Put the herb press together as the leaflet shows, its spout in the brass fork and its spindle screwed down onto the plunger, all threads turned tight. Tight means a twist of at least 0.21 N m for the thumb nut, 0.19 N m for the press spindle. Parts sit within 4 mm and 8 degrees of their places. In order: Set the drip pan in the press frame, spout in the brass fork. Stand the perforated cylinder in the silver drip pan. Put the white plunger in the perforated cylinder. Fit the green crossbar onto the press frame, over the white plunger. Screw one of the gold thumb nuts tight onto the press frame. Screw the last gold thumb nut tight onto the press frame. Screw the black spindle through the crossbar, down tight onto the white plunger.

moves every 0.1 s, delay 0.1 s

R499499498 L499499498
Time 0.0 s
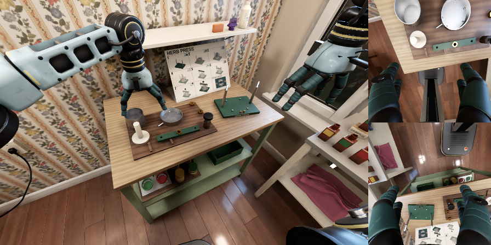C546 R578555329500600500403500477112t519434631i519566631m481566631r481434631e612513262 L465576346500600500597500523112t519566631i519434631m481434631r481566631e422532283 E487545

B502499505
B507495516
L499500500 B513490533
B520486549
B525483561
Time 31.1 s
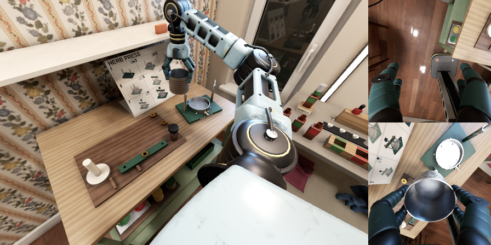C547 R497575390500600499597500477076t519455631i519547632m481547632r481455631e552548345 L397576227500600500556500583112t519566631i519434631m481434631r481566631e403539152 E444547

R549505531
R541513526501502500500
R533526520501502499500
R526539515501502499500
R519553511501502499500
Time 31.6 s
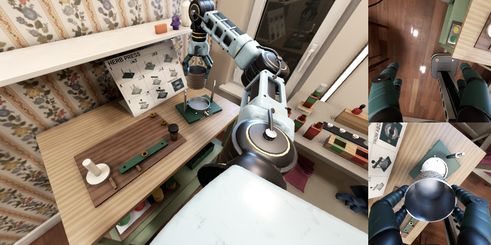C547 R517580403499600499596500474076t519455631i519547632m481547632r481455631e558549343 L397576227500600500556500583112t519566631i519434631m481434631r481566631e403539152 E444547

R514562507500502500500
R509564503500502500500
R505559501
R503548499
R501536498
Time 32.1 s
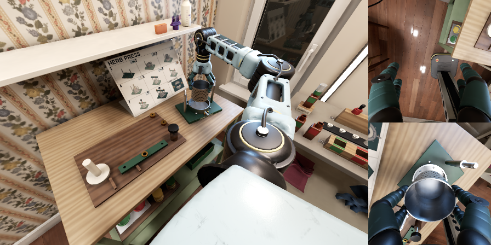C547 R521601406500600499596500472076t519455631i519547632m481547632r481455631e561551341 L397576227500600500556500583112t519566631i519434631m481434631r481566631e403539152 E444547

R500522498
R500511498
hold
hold
hold
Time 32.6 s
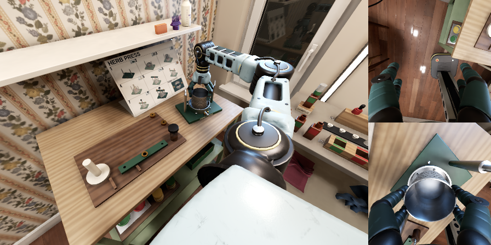C547 R521611406500600499596500471076t519455631i519547632m481547632r481455631e562552341 L397576227500600500556500583112t519566631i519434631m481434631r481566631e403539152 E444547

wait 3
R499497498
R499497497
hold
hold
Rt499520499i501467496m501466496r501532496
Ri501467496m501466496r501532496
Ri501467496m501466496r501532496
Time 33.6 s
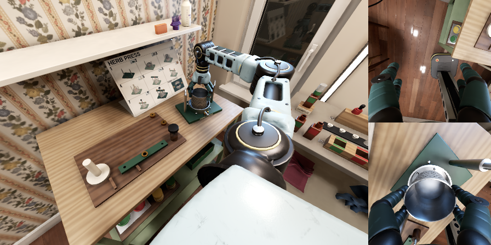C547 R521611406500600500596500471076t519455631i519547632m481547632r481455631e562552341 L397576227500600500556500583112t519566631i519434631m481434631r481566631e403539152 E444547

R500499499i501467496m501466496r501532496
R500501498i501467496m501466496r501532496
R501503498i501467496m501466496r501532496
R501504498i501467496m501466496r501532496
R501505498i501467496m501466496r501532496
R500506498i501467496m501466496r501532496
R500506498i501467496m501466496r501532496
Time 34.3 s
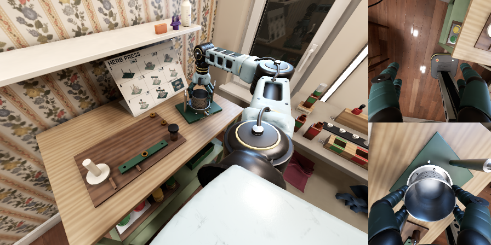C547 R521613406500600500596500471076t519455631i519547632m481547632r481455631e562552341 L397576227500600500556500583112t519566631i519434631m481434631r481566631e403539152 E444547

R500506498i501467496m501466496r501532496
R500505499i501467496m501466496r501532496
R500503499i501467496m501466496r501532496
Ri501467496m501466496r501532496
Ri501467496m501466496r501532496
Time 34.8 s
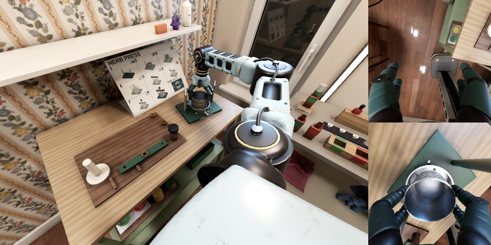C547 R521615406500600500596500471076t519455631i519547632m481547632r481455631e562553341 L397576227500600500556500583112t519566631i519434631m481434631r481566631e403539152 E444547

Ri501467496m501466496r501532496
Ri501467496m501466496r501532496
Ri501467496m501466496r501532496
Rt499516500i501475499m501474499r501525498
Rt500505500i500491500m500491500r500508500
Rt500499500i500501500m500501500r500499500
R501498499t500497500i500503500m500503500r500497500
Rt500495500i500505500m500505500r500495500
R500497499t500490500i500509500m500509500r500491500
R500496499m500507500r500491500
R500488498t500495500i500504500m500504500r500494500
R500478498t500507500i500495500m500495500r500506500
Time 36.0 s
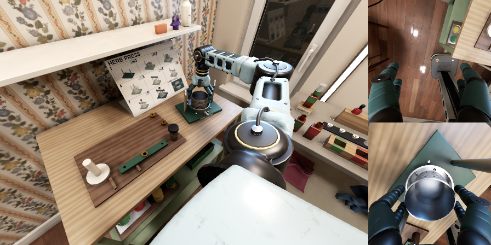C547 R521614406500600500596500471096t519444631i519556632m481556632r481445631e562553341 L397576227500600500556500583112t519566631i519434631m481434631r481566631e403539153 E444547

R499462497t500512500i500489500m500489500r500511500
R497448495500501500500t500512500
R493443491500502500500t500511500i500490500m500490500r500511500
R488444486t500512500i500490500m500490500r500511500
R481455480500502500500t500512500i500489500m500490500r500511500
